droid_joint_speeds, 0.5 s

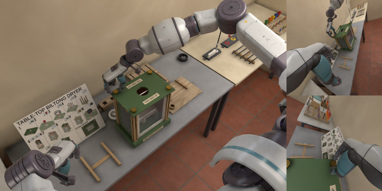R joints 108 16 -118 79 108 -31 -5, 761 122 300, -1 -1 -100, 50 87 -1, 16, tips 20 32 152, 24 81 155, 9 56 87. L joints 55 105 -50 114 122 -54 -41, 458 520 439, 0 0 -100, -70 71 0, 77, tips 21 -9 154, 30 -106 155, 6 -107 154. Torso joints 563. Base. Camera 11 572 1241, 50 -43 -75, -65 -76 0

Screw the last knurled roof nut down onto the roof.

[0.00, 0.00, 0.00, 0.00, 0.00, 0.00, 0.00, 1.00, -0.023, 0.030, -0.001, 0.025, -0.027, -0.002, 0.000, 0.000, 0.000, 0.00, 0.00, 0.00, 0.00, 0.00, 0.00, 0.00, 0.36, 0.000, 0.000, 0.000, 0.000, 0.000, 0.000, 0.000, 0.000, 0.000, 0.000, 0.000, 0.000, 0.000]
